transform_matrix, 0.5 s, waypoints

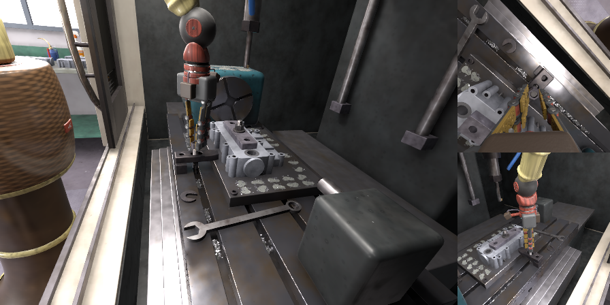R 584 -220 93, 0 0 -100, -72 69 0, 23. Camera 494 -785 359, 29 84 -47, 96 -28 8
matrix: -0.692 -0.722 -0.003 0.584 -0.722 0.692 0.002 -0.220 0.000 0.004 -1.000 0.093; gripper: 0.023

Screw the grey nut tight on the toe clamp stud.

matrix: -0.985 -0.172 0.005 0.585 -0.172 0.985 -0.003 -0.220 -0.005 -0.004 -1.000 0.093; gripper: 0.033
